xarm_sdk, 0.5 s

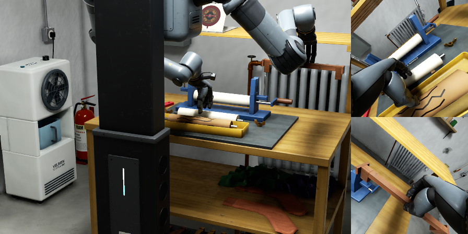R 579 -380 268, 0 1 -100, 100 -4 0, 9, tips 17 34 123, 25 59 124, 6 59 124, -14 59 121. L 437 -32 90, 1 1 -100, -100 0 -1, 61, tips 17 -8 124, 27 -84 125, 6 -85 125, -16 -85 121. Base. Camera -1504 -742 673, 88 38 -29, 39 -92 0
right.set_servo_cartesian([579.2, -379.9, 267.7, 179.8, -0.4, 87.9])
right.set_gripper_position(79)
right.move_thumb(17.0, 33.8, 123.3)
right.move_index(24.6, 59.5, 124.3)
right.move_middle(5.6, 58.9, 124.0)
right.move_ring(-13.6, 58.8, 121.1)
left.set_servo_cartesian([437.2, -31.8, 90.2, -179.7, 0.4, -90.3])
left.set_gripper_position(536)
left.move_thumb(16.7, -7.7, 123.8)
left.move_index(26.9, -84.0, 124.8)
left.move_middle(5.6, -85.4, 124.8)
left.move_ring(-16.0, -84.8, 120.9)
base.move(0.0, 0.0, 0.0)

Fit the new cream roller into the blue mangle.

right.set_servo_cartesian([579.1, -379.8, 267.8, 179.8, -0.4, 88.0])
right.set_gripper_position(0)
right.move_thumb(19.1, 59.8, 112.3)
right.move_index(23.6, 44.6, 118.5)
right.move_middle(5.6, 48.1, 118.3)
right.move_ring(-13.7, 57.0, 120.6)
left.set_servo_cartesian([493.5, -31.5, 87.3, -179.8, 0.4, -91.7])
left.set_gripper_position(525)
left.move_thumb(16.6, -8.7, 123.9)
left.move_index(26.9, -84.3, 124.8)
left.move_middle(5.6, -85.0, 124.8)
left.move_ring(-15.9, -85.3, 120.9)
